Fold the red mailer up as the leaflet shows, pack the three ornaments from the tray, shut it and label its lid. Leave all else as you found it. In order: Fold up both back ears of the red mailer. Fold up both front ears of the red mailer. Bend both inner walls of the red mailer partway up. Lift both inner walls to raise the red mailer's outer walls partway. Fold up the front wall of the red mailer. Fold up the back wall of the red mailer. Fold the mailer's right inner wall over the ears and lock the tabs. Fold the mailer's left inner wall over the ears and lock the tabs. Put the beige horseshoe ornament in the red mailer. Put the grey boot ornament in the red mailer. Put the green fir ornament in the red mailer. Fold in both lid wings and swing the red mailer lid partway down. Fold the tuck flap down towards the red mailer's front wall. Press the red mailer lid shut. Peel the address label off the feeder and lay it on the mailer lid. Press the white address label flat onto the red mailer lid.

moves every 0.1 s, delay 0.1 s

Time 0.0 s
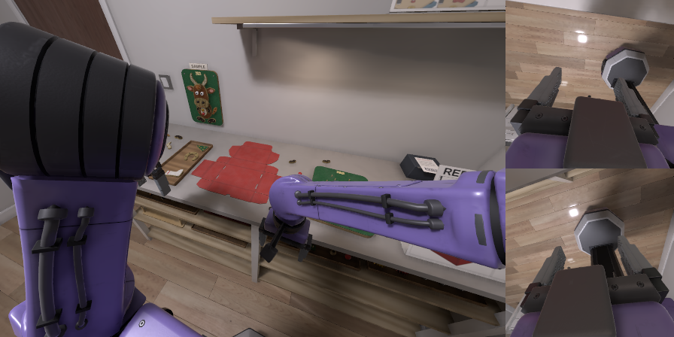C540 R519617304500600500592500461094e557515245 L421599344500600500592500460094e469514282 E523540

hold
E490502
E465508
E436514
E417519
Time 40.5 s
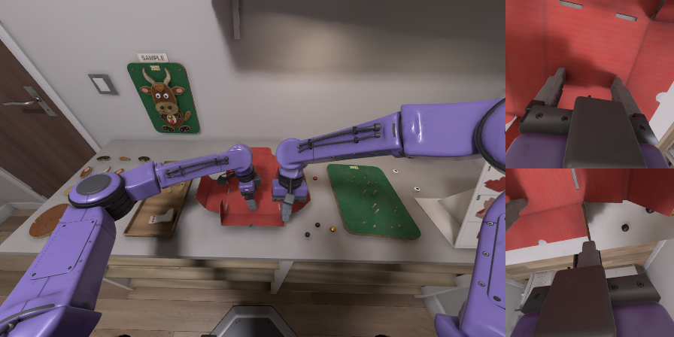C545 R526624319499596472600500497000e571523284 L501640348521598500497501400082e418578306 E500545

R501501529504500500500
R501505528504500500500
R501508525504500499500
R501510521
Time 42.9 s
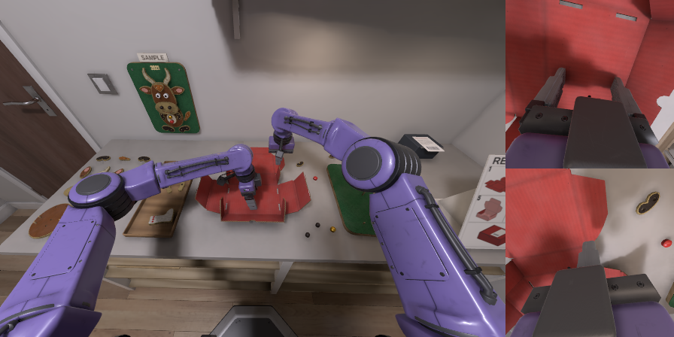C545 R527628387500599512600500497000e555553304 L501640348520598500497500400082e418578306 E500545

hold
hold
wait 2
R500501502
hold
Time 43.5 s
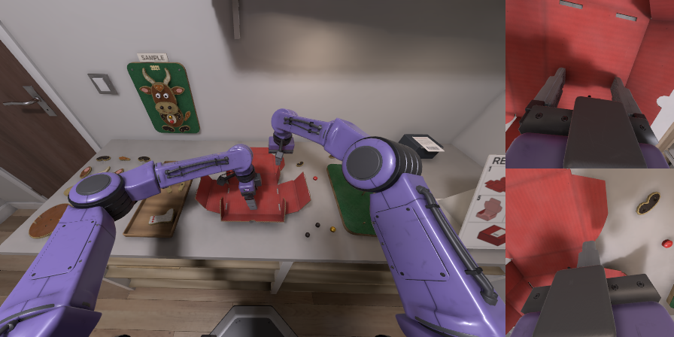C545 R527628387500599512600500497000e555552304 L501640348521598500497500400082e418578306 E500545

R500502502
hold
hold
hold
R500510500e504504501
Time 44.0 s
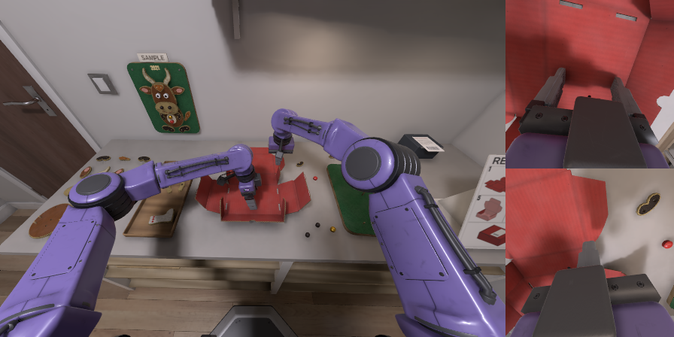C545 R527628387500599512600500497000e555553304 L501640348521598500497500400082e418578306 E500545

R500519499500499500500
R500523499
R500517499501499500500
R499507497
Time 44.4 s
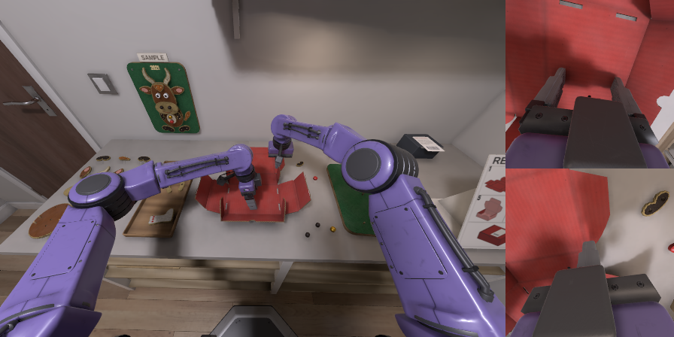C545 R527634386500599512600500498000e556555305 L501640348520598500497500400082e418578306 E500545

R500499495
R500492494504500500500
R500489495508500500500
R500486494513500500500
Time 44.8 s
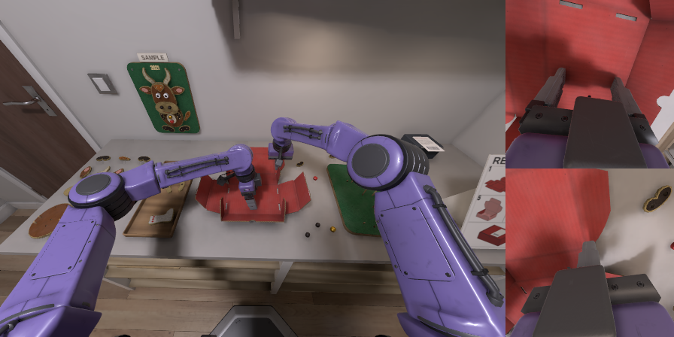C545 R527633384500599516600500498000e557551304 L501640348521598500497500400082e418578306 E500545

R500485491514500500500
R500484487511500500500
R500484484506500500500
R500486480502500500500
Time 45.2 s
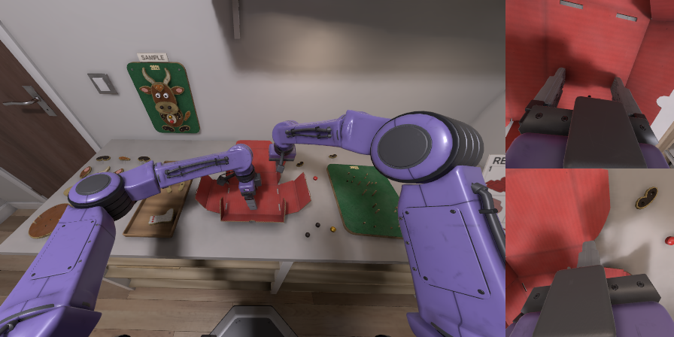C545 R527627381500595532600501498000e558538297 L501640348520598500497500400082e418578306 E500545

R500489477501500499500
R500494474500500499500
R500500472500500500500
R500505473500500500500
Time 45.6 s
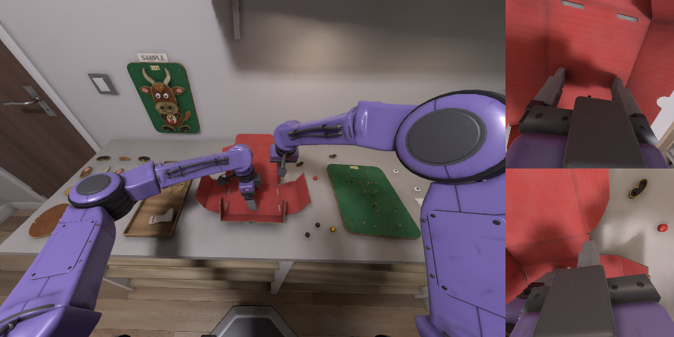C545 R527622374501593536600500498000e558528290 L501640348521598500497500400082e418578306 E500545

R500509474500500500500
R500512477
R500515481499500500500
R500516486
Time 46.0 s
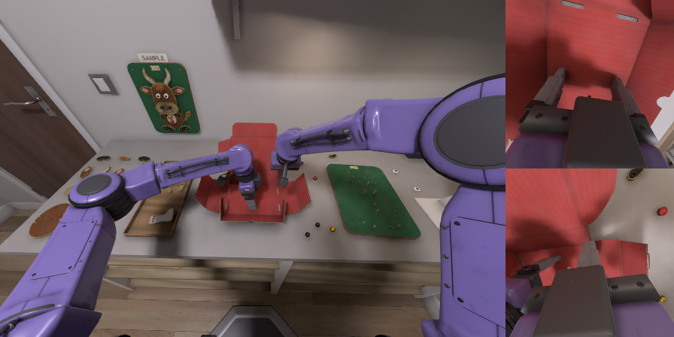C545 R527621364500592538600501498000e556522284 L501640348521598500497500400082e418578306 E500545

R500516491 L500507501500499500460
R500515496 L499496501500499500460
R501513500 L497482502500499500462e495492499
R501512503e499503505 L494460502500500500500e493480498
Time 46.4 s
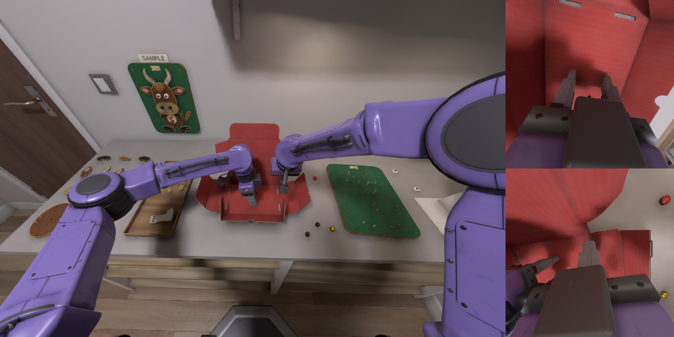C545 R527623360500593538600500499000e555520282 L501639348520598500497500400040e418578307 E500545

R501511504500500500500e499504505 L489446499500500503500e491471496
Re498505505 L477447491500499511500e492461494
L464456483500499518500e491458491
L451474479503499517500e475469485
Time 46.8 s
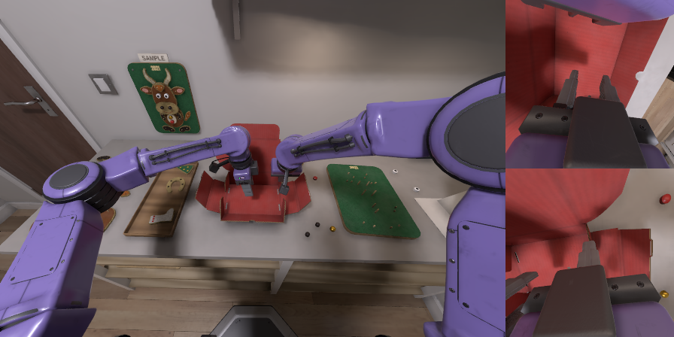C545 R527623360500593538600500499000e556520282 L495621345514599501498501400040e415569305 E500545

L444489480505499511500
L448502484506499505500
L459506489504499502500
L477507495502500501500
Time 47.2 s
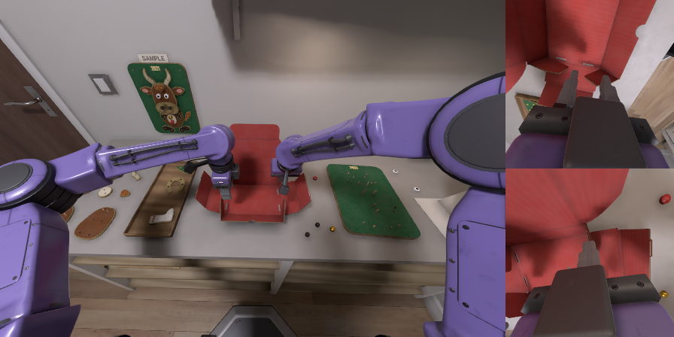C545 R527623360500593538600500499000e556520282 L477616338501600508498508400040e403561298 E500545

hold
hold
hold
hold
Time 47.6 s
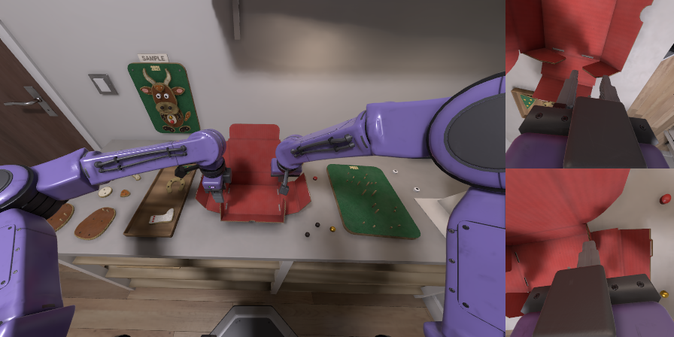C545 R527623360500593538600500499000e556520282 L473617336501600509498509400040e397561295 E500545

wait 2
L500502504
L500503505
L501503506
hold
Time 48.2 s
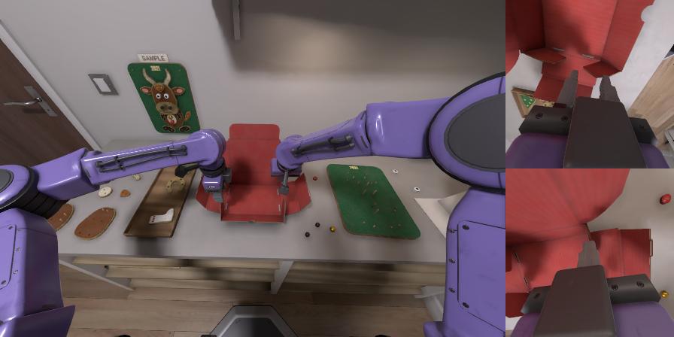C545 R527623360500593538600500499000e556520282 L473617337501600509498509400040e398561295 E500545

hold
hold
R500513493
R499515483
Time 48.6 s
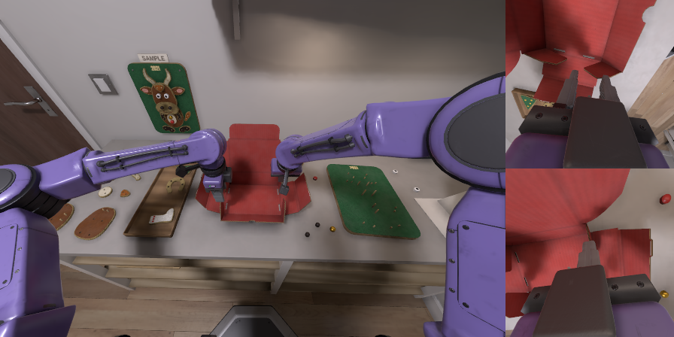C545 R527623360500593538600500499000e556520282 L473617337501600509498509400040e398561295 E500545

R500513484
hold
L500500500
R500503499
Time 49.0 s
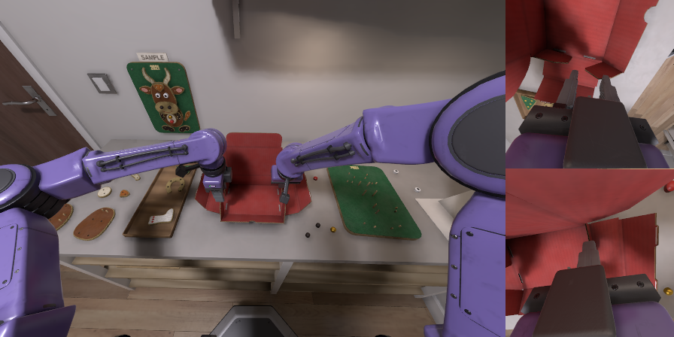C545 R527626354500593538600500499000e553518278 L473618337501600509498509400040e398561294 E500545

hold
hold
hold
L499506499500501500500
L498511498500502500500
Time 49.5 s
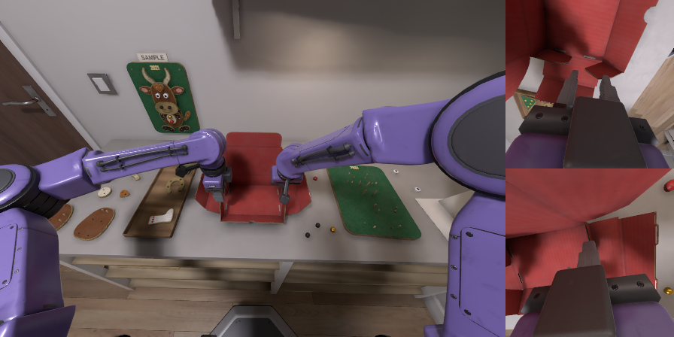C545 R527626354500592538600501498000e553518278 L473618337501600509498509400040e398561294 E500545

L499512499e499508501
L500509504e500509502
L501507512
L501507520
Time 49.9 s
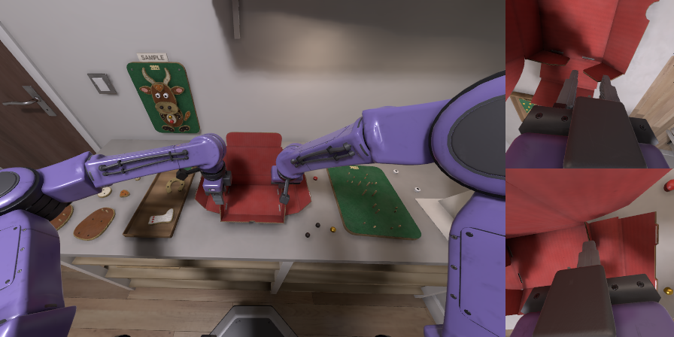C545 R527626354500592538600500498000e553518278 L473621337501600509496509400040e397563294 E500545

L502510525
L502511526
L502513523
L501513520
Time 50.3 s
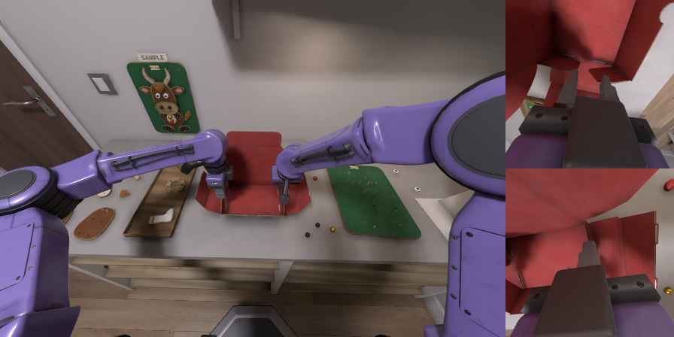C545 R527626354500592538600500498000e553518278 L473623344501600508496508400040e401565297 E500545

L501512515e506510505
L501511511
L501509506
L500508503
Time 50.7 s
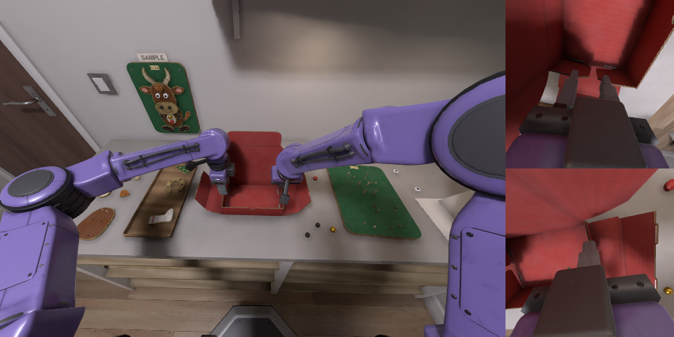C545 R527626354500592538600500498000e553518278 L473625350501600508496508400040e403568299 E500545

hold
hold
R499491502
R500477502499500500540
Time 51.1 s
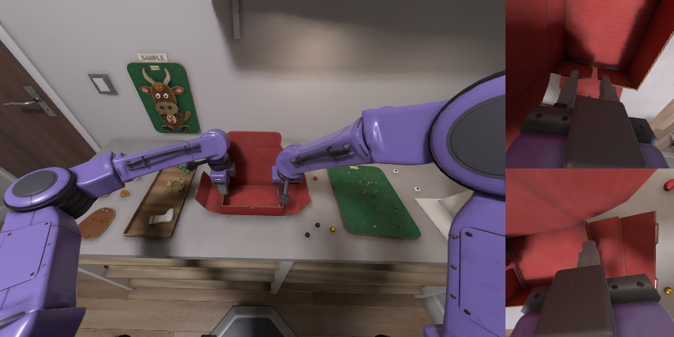C545 R527626354500592538600501498000e553518278 L474626351501600509496509400040e404568299 E500545

R506461501498500503500
R515456499496500507500 L500506500
R533463498493500515500e581501488
R548477496490499522500
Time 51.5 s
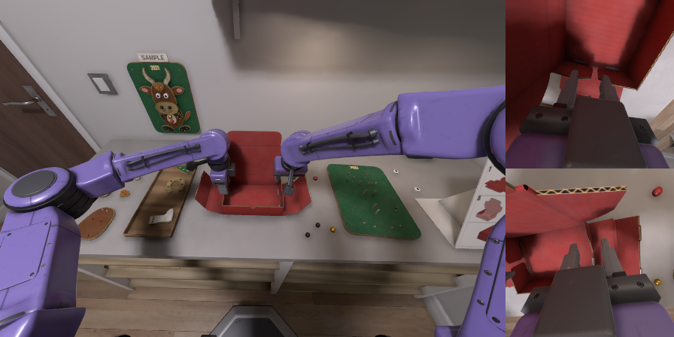C545 R528617354498593537600502498040e562515274 L474626351501600509497509400040e404568299 E500545

R558494496490499526500
R559507496492499525500
R556519498495499522500
R550528498496499520500
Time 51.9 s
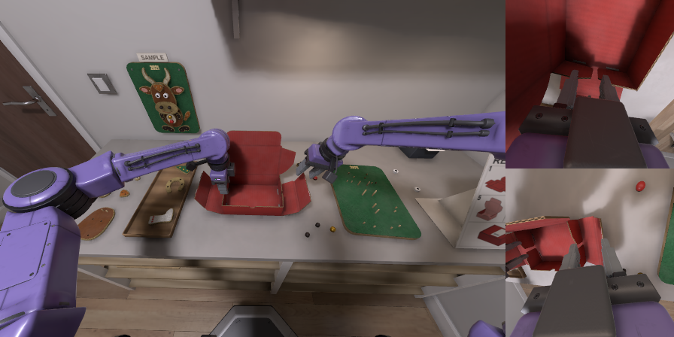C545 R547609352469592526595532498040e597524270 L474626351501600509497509400040e403568299 E500545

R532539500498499518500
R511545500499500515500
R489536501500500510500
R478520501
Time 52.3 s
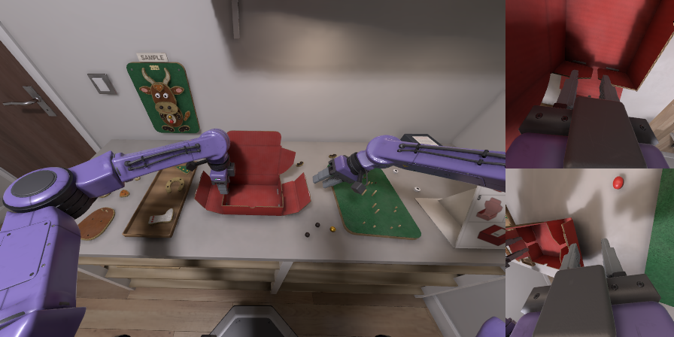C545 R560622351448582523584554498040e616542268 L474626351501600509497509401040e403568299 E500545

R481507501
hold
hold
hold
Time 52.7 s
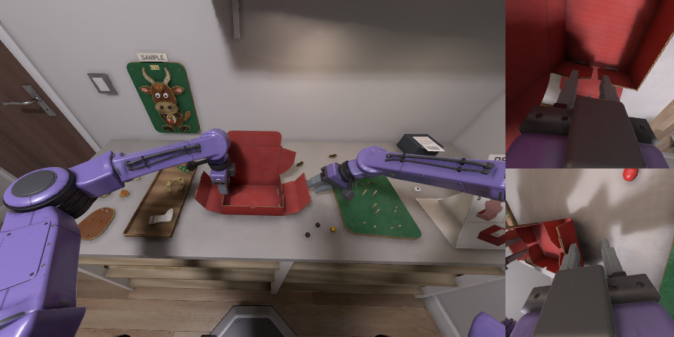C545 R555627351445580523582557498040e616544271 L474626351501600509497509400040e404568299 E500545

hold
R500500501
R500499501
hold
hold
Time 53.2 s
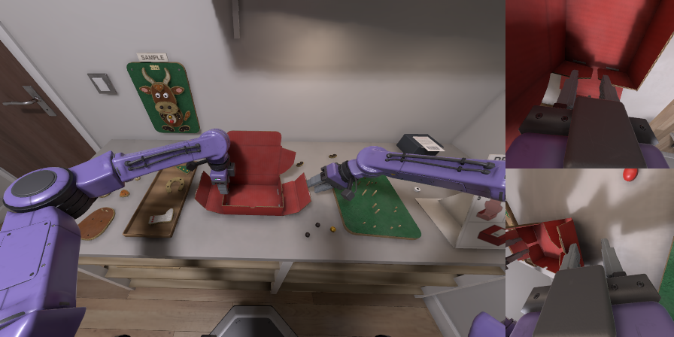C545 R555627351445580523582557498040e616544271 L474626351501600509497509400040e404568299 E500545

hold
R492494501499500501510
R483488501499500503526e499499502
R469486502500500508500
R458489502501500512508
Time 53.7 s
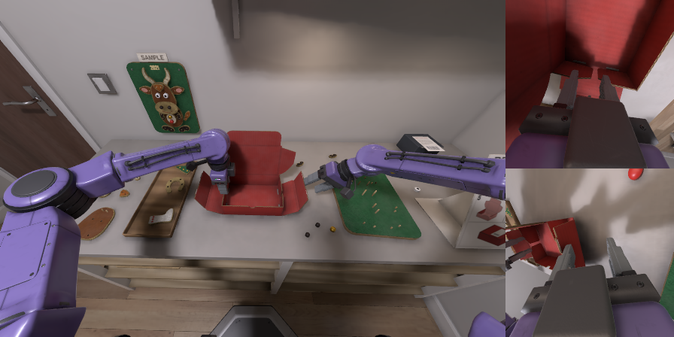C545 R552625351444580522581558497066e615544271 L474626351501600509497509400040e404568299 E500545

R450497502501500514500
R447504502500500512490
R450509502500500504500
R455511502500500495492
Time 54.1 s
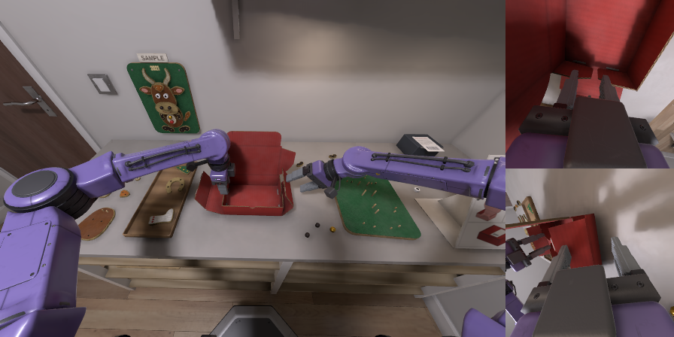C545 R538623352434571523573568498073e614548276 L474627351501600509497509401040e404568299 E500545

R465510501500499483500
R477510501499499474492
R490509501499500465500
R498511501499501460490
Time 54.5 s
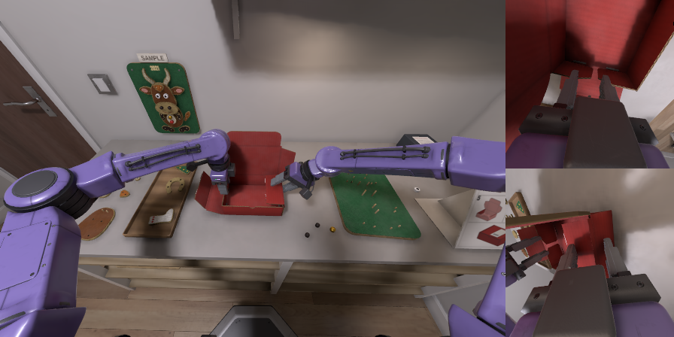C545 R522627352444580522582557498049e596537285 L474627351501600509497509401040e404568299 E500545

R502512501503502460500
R504511502508502464490
R507511503514502475491
R507511504517501485500e437495479
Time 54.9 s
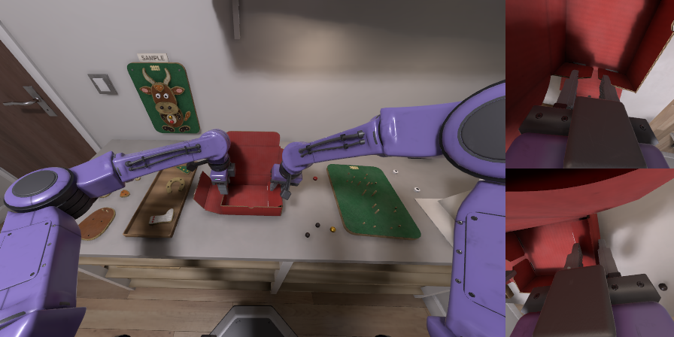C545 R523630352488596525599513497029e559522284 L474627351501600509497509401040e404568299 E500545

R506508503513501494500e470499488
R503504502e498500499
Re518501508
Re527503512
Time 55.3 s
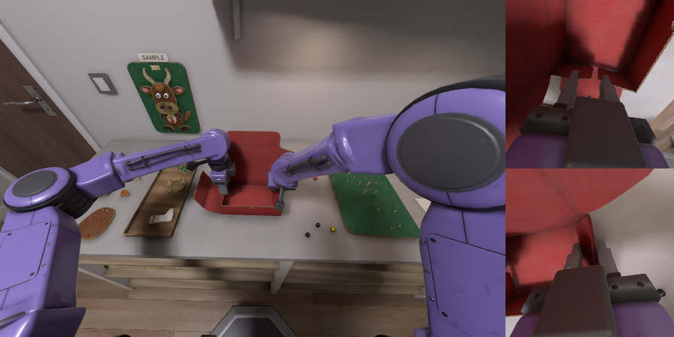C545 R524632353501591541600501497030e545520279 L474626351501600510497510401040e404568300 E500545

R502503501e531505513
Re535507514
Re539511516
Re543515517
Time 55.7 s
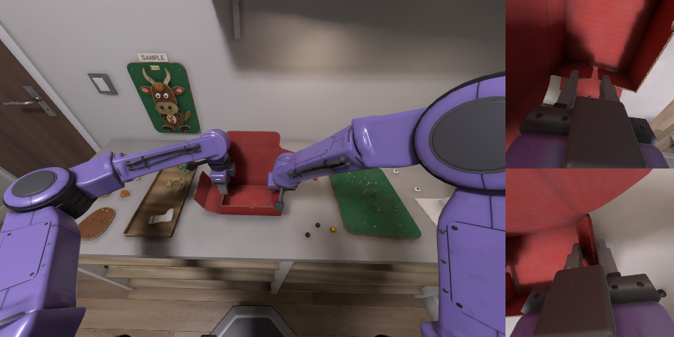C545 R524632353500591541600501497030e555521282 L474626351501600509497509401040e404568299 E500545

R504503502503500499492e536514514
R505503505511500499500e503501501
R508504506519500498491e471490490
R508506506524500498500e472494494 L499506500
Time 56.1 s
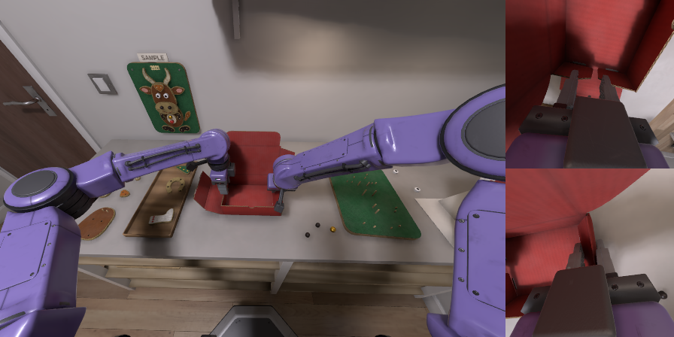C545 R524633353501590543600501497025e566525286 L474626351501600509497509400040e404568299 E500545

R506506505524501498500e492506506
R504505505517501499497e505510510
Re504507508
hold
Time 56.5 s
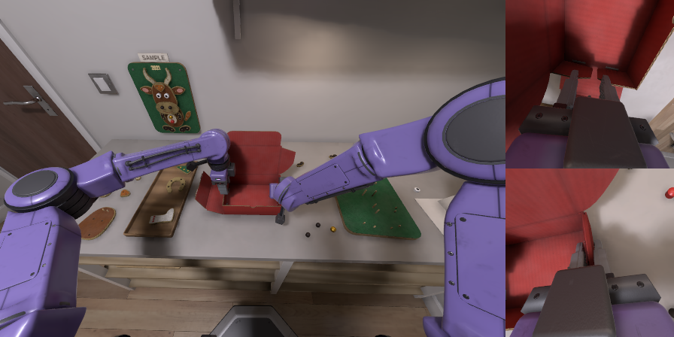C545 R526633355502573568600500497017e561524286 L474626351501600509497509400040e404568300 E500545

hold
hold
R502504503500500500500
hold
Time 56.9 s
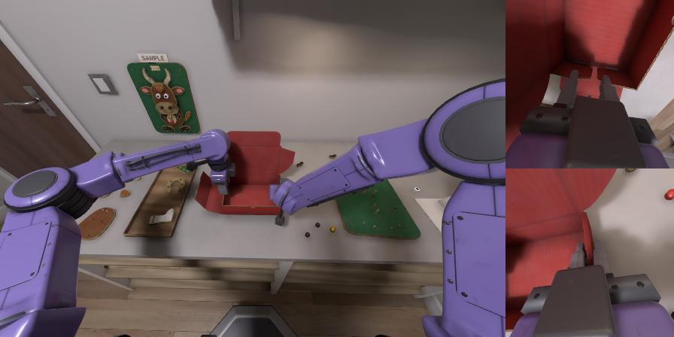C545 R526633355502572569600500497017e561525287 L474627351501600509497509400040e404568300 E500545

hold
R502503503500501499500
R503504503500501497494
R503507503500501495500
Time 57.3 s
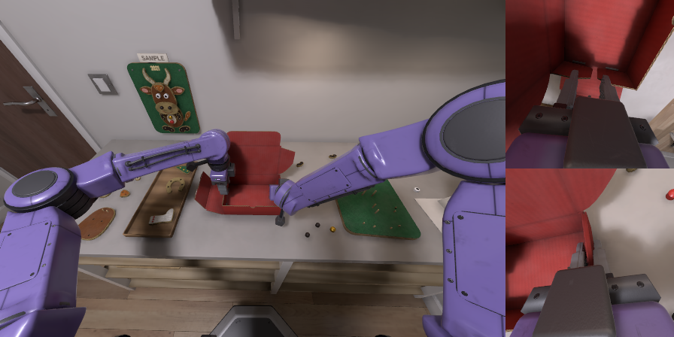C545 R526634355501572570600501498016e561525287 L474627351501600509497509400040e404568300 E500545

R503511503500501494500
R503515503
R502517503499501497490
R502517503
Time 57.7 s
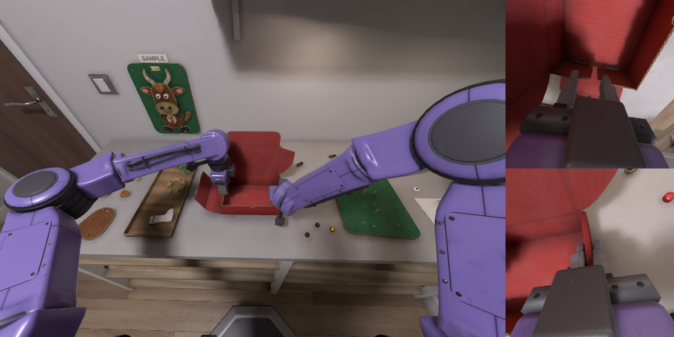C545 R526635355504572570600496498015e559525288 L474627351501600509497509400040e404568300 E500545

R502517503499502498493
R502517503499502498494
R502517503499502498494
hold
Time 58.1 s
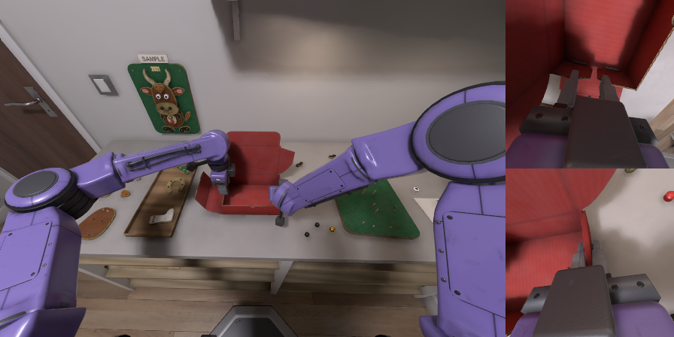C545 R526635356503572570600497498013e559526289 L474627352501600510497510401040e404569300 E500545

hold
hold
hold
R502517503499501497506
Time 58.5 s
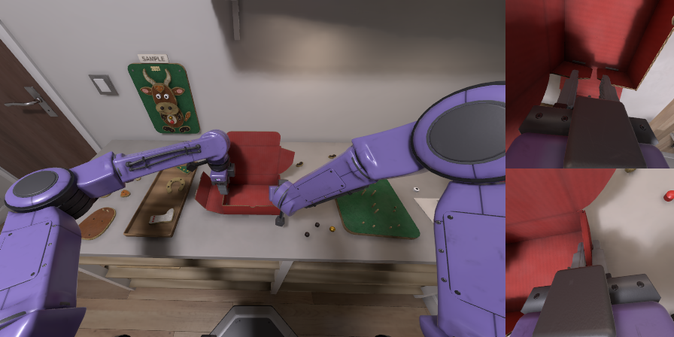C545 R526635356503572570600497498013e559526289 L474627352501600510497510401040e404569300 E500545

hold
R501515503500501497506
hold
hold
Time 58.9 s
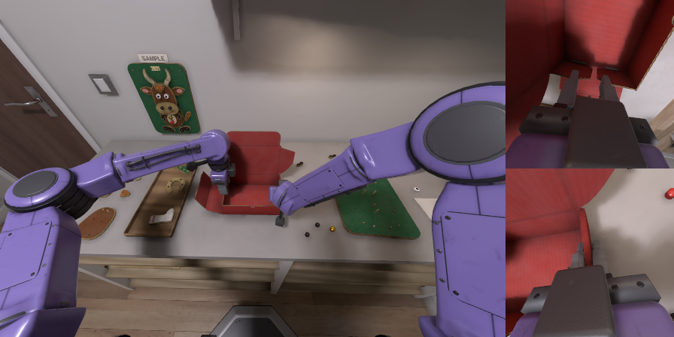C545 R526636355504573568600496498014e558526288 L474627352501600509497509401040e404568300 E500545

R501512504502501499500
hold
R501511504
hold
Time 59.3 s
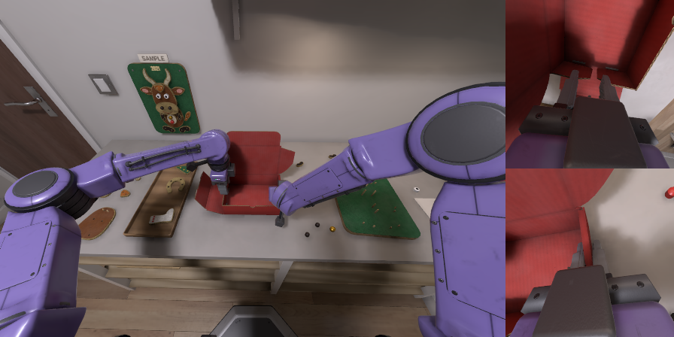C545 R526636355504573568600496498014e558526288 L474627351501600509497509400040e404568300 E500545

hold
hold
R502512504502501495514
R503513503502501491500
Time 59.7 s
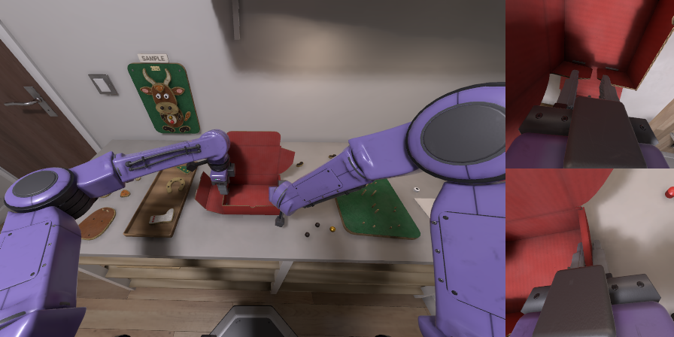C545 R526636355504573568600496498014e558526289 L474627351501600509497509400040e404568300 E500545

Re479507504
hold
R501511504
hold
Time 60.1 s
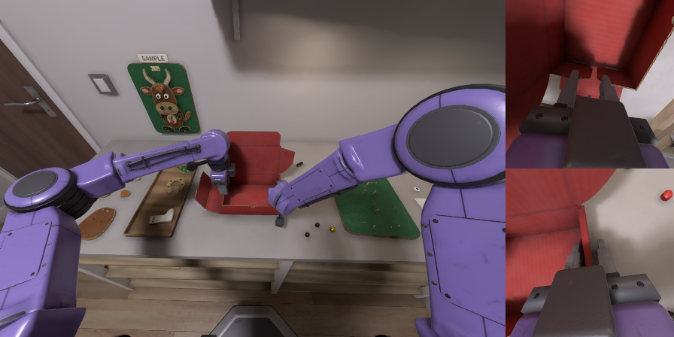C545 R527637355509574567599490498028e554526288 L474627351501600509497509400040e404568300 E500545

R501511504504501498500
hold
hold
R499503504503501505500 L500493501
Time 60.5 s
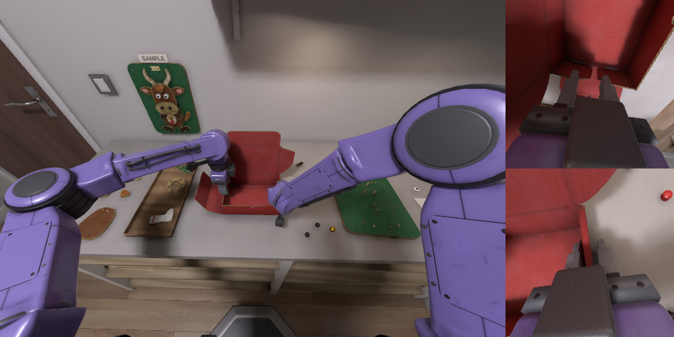C545 R527637355509574567599489498028e553526288 L474627351501600509497509400040e404568300 E500545

R498495503501501511500 L499479501
R499492498495502510500 L497464502499495499500e498483496
R501490490487502505500 L494459502499488497500
R499492484482501502500 L490467501498477493500
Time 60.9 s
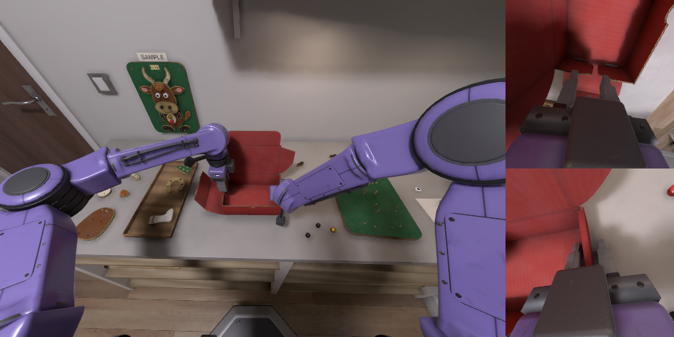C545 R527636353503577564600498498028e558524285 L473620350501600509498509400040e403564298 E500545

R497494483481500502500 L486480501497467489500
R497499488485500502500 L484491503496460487500e480497486
R499502492490500501472 L484495504496458487500e478501485
R500503496 L484495504496458487500
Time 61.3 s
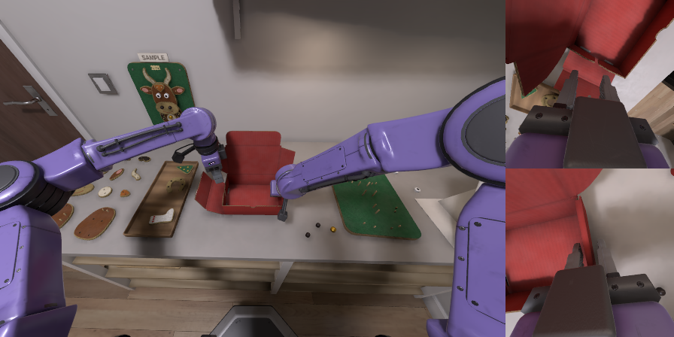C545 R527634348501589546600500497028e562521282 L469611352510599507535504406040e399560295 E500545

R500503498 L482493503496458486500
L482494502496458486500
L482494503496458487500e478501480
L484495503496458487500e479503480
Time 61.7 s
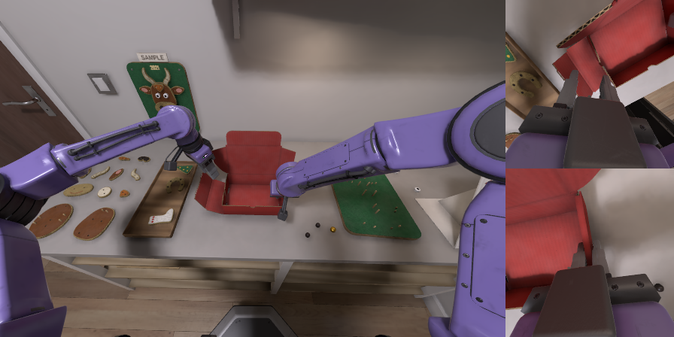C545 R526634347501590543600500497013e563522283 L463609353521597510573492433040e391560288 E500545

L482496503496459487500e479505479
L475502503496466486500
L467510503496474484500
L458521503496485483500
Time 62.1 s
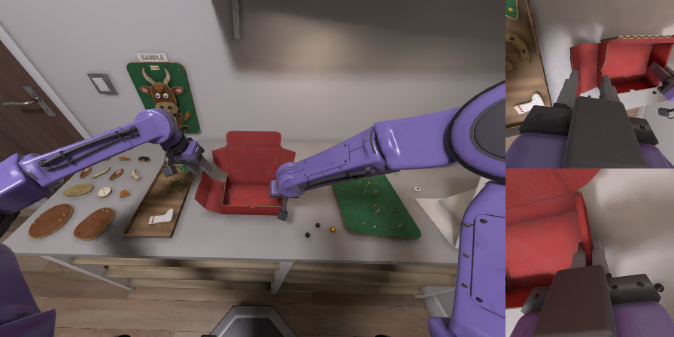C545 R526634347501590543600500497013e563522283 L456607354530593520595473483040e383561280 E500545

L454532502496494482500
L465543502497500482500
L485548501498501484500
L507538500499501489500
